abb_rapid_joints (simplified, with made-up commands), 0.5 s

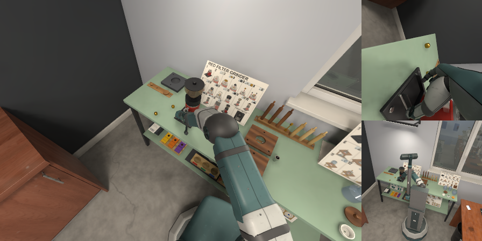R joints -53 70 74 -11 -52, 512 562 36, 58 -2 -81, -3 100 -4, 51, tips 15 2 124, 15 91 125, 6 44 74. Torso joints 719. Base. Head 37 54. Camera 0 217 861, 47 35 -81, 60 -80 0
MoveAbsJ [-52.6,69.8,74.2,-11.5,-51.7], v10, fine, tool0;
g_MoveTo 50.5;
Set_thumb [15.3,1.9,124.3];
Set_index [15.1,91.2,125.1];
Set_middle [6.5,43.7,73.9];
Set_torso [719.2];
Set_base [0.0,0.0,0.0];
Set_head [36.5,54.3];

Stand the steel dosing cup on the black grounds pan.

MoveAbsJ [-55.3,57.6,90.2,-15.5,-51.6], v200, fine, tool0;
g_MoveTo 50.7;
Set_thumb [15.3,1.7,124.3];
Set_index [15.1,91.0,125.1];
Set_middle [6.5,43.7,74.0];
Set_base [-0.1,0.0,0.0];
